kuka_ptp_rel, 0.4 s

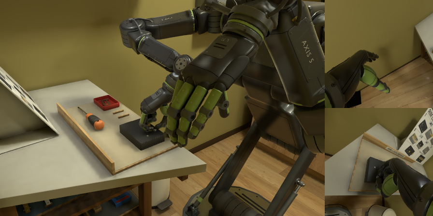R joints 80 31 -103 124 -141 97 -63, 414 -100 34, 0 0 -100, 94 -34 0, 0, tips 17 37 106, 21 55 108, 6 44 64, -10 41 57, -22 41 51. L joints 63 23 -19 98 31 -115 22, 558 226 265, 0 0 -100, -100 0 0, 96, tips 15 12 123, 21 -106 124, 4 -106 125, -13 -107 122, -28 -104 102. Torso joints 401. Base. Camera 833 483 470, -55 -71 -44, -80 60 2

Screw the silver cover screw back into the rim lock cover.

R: PTP_REL {A1 6.51, A2 -9.75, A3 -5.18, A4 -8.28, A5 17.65, A6 6.29, A7 26.75}
R: SET_thumb({thumb_x 0.4, thumb_y 1.0, thumb_z -0.5})
R: SET_middle({middle_x 0.0, middle_y 0.2, middle_z -1.2})
R: SET_ring({ring_x -0.6, ring_y 2.5, ring_z -1.5})
L: PTP_REL {A1 -0.12, A2 0.01, A3 -0.01, A4 0.11, A5 -0.03, A6 0.02, A7 0.04}
